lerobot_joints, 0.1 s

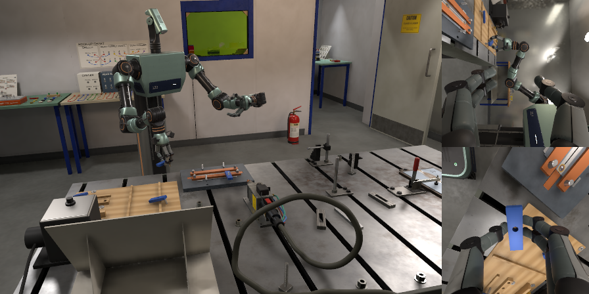R joints 25 14 90 15 -108 -8, 562 -315 106, 13 3 -99, 98 14 13, 18, tips 0 -18 145, 12 17 146, -12 17 147. L joints 30 19 74 107 -99 100, 547 144 295, -6 -100 -4, -7 -4 100, 64, tips 0 41 146, 12 -40 147, -12 -40 147. Torso joints 774. Base. Camera 1858 -1080 707, -71 62 -34, 67 74 -4
{"right_j1.pos": 25.3, "right_j2.pos": 13.7, "right_j3.pos": 89.7, "right_j4.pos": 15.2, "right_j5.pos": -107.5, "right_j6.pos": -7.8, "right_grip.pos": 14, "right_thumb_x.pos": 0.0, "right_thumb_y.pos": -18.0, "right_thumb_z.pos": 144.7, "right_index_x.pos": 11.5, "right_index_y.pos": 17.1, "right_index_z.pos": 146.3, "right_middle_x.pos": -11.5, "right_middle_y.pos": 17.0, "right_middle_z.pos": 146.7, "left_j1.pos": 29.8, "left_j2.pos": 18.6, "left_j3.pos": 74.0, "left_j4.pos": 106.6, "left_j5.pos": -99.1, "left_j6.pos": 100.3, "left_grip.pos": 51, "left_thumb_x.pos": 0.0, "left_thumb_y.pos": 41.2, "left_thumb_z.pos": 145.7, "left_index_x.pos": 11.5, "left_index_y.pos": -39.9, "left_index_z.pos": 146.6, "left_middle_x.pos": -11.5, "left_middle_y.pos": -39.9, "left_middle_z.pos": 146.6, "t1.pos": 773.6, "forward.pos": 0.0, "left.pos": 0.0, "turn_left.pos": 0.0}

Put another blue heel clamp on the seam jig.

{"right_j1.pos": 30.6, "right_j2.pos": 3.7, "right_j3.pos": 83.1, "right_j4.pos": 4.9, "right_j5.pos": -108.5, "right_j6.pos": -24.6, "right_grip.pos": 3, "right_thumb_x.pos": 0.0, "right_thumb_y.pos": 4.8, "right_thumb_z.pos": 133.9, "right_index_x.pos": 11.5, "right_index_y.pos": -1.9, "right_index_z.pos": 138.4, "right_middle_x.pos": -11.5, "right_middle_y.pos": -2.0, "right_middle_z.pos": 138.7, "left_j1.pos": 29.8, "left_j2.pos": 18.7, "left_j3.pos": 74.1, "left_j4.pos": 106.7, "left_j5.pos": -99.1, "left_j6.pos": 100.3, "left_grip.pos": 51, "left_thumb_x.pos": 0.0, "left_thumb_y.pos": 40.7, "left_thumb_z.pos": 145.3, "left_index_x.pos": 11.5, "left_index_y.pos": -39.7, "left_index_z.pos": 146.8, "left_middle_x.pos": -11.5, "left_middle_y.pos": -39.7, "left_middle_z.pos": 146.8, "t1.pos": 773.7, "forward.pos": 0.0, "left.pos": 0.0, "turn_left.pos": 0.0}
